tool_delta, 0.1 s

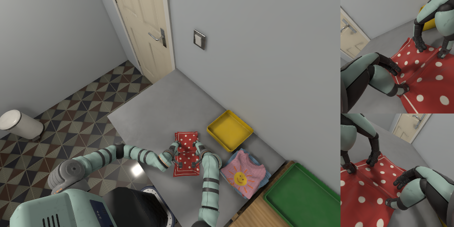R 44 961 264, -27 96 7, -9 -10 99, 34, tips 12 16 104, 18 63 105, 3 63 105. L -51 961 265, 26 97 5, -17 10 -98, 34, tips 13 -16 104, 18 -63 105, 3 -63 105. Base. Camera 983, -10 88 47, 99 11 0

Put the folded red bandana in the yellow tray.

R500500501502499501503t500498500i500502500m500502500 L500499501498500499503t500502500i500498500m500498500
